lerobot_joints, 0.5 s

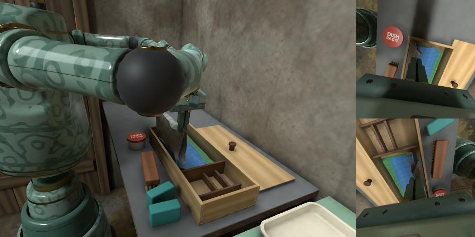R joints 95 49 -91 112 123 -98 -2, 444 -183 985, -2 14 -99, -100 -9 1, 3. L joints 96 12 -91 98 129 -119 42, 422 20 985, -1 13 -99, 100 9 0, 2. Torso joints 328. Base. Camera 242 -729 1263, 30 87 -39, 95 -31 3
{"right_j1.pos": 95.5, "right_j2.pos": 48.6, "right_j3.pos": -90.7, "right_j4.pos": 112.3, "right_j5.pos": 122.7, "right_j6.pos": -98.3, "right_j7.pos": -1.6, "right_grip.pos": 2, "left_j1.pos": 95.9, "left_j2.pos": 12.0, "left_j3.pos": -91.3, "left_j4.pos": 98.4, "left_j5.pos": 128.7, "left_j6.pos": -118.8, "left_j7.pos": 42.1, "left_grip.pos": 2, "t1.pos": 328.4, "forward.pos": 0.0, "left.pos": 0.0, "turn_left.pos": 0.0}

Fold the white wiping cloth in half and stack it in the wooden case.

{"right_j1.pos": 90.9, "right_j2.pos": 48.4, "right_j3.pos": -91.2, "right_j4.pos": 111.4, "right_j5.pos": 117.1, "right_j6.pos": -95.0, "right_j7.pos": -3.6, "right_grip.pos": 5, "left_j1.pos": 91.5, "left_j2.pos": 11.8, "left_j3.pos": -92.3, "left_j4.pos": 97.5, "left_j5.pos": 123.0, "left_j6.pos": -116.7, "left_j7.pos": 40.5, "left_grip.pos": 3, "t1.pos": 328.4, "forward.pos": 0.0, "left.pos": 0.0, "turn_left.pos": 0.0}
